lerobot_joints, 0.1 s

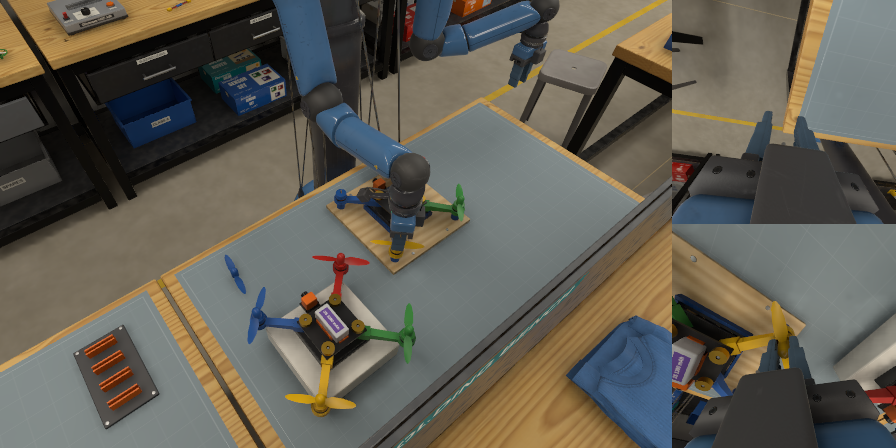R joints -6 15 88 0 -102 -50, 526 -169 882, 1 0 -100, 82 -57 1, 17. L joints 67 -9 121 0 -112 -57, 191 480 910, 0 0 -100, 18 -98 0, 33. Torso joints 748. Base. Camera 1003 -582 1720, -55 29 -78, 47 89 0
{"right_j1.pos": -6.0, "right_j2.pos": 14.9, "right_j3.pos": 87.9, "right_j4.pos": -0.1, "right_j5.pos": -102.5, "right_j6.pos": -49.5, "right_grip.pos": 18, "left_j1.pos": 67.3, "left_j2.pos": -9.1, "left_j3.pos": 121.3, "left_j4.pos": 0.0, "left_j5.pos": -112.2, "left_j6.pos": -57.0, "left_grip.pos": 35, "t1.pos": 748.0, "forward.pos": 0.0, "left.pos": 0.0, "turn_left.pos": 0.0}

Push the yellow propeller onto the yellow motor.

{"right_j1.pos": -6.0, "right_j2.pos": 15.0, "right_j3.pos": 87.8, "right_j4.pos": -0.1, "right_j5.pos": -102.6, "right_j6.pos": -49.5, "right_grip.pos": 42, "left_j1.pos": 67.3, "left_j2.pos": -9.2, "left_j3.pos": 121.3, "left_j4.pos": 0.0, "left_j5.pos": -112.2, "left_j6.pos": -57.0, "left_grip.pos": 35, "t1.pos": 748.0, "forward.pos": 0.0, "left.pos": -0.1, "turn_left.pos": 0.0}
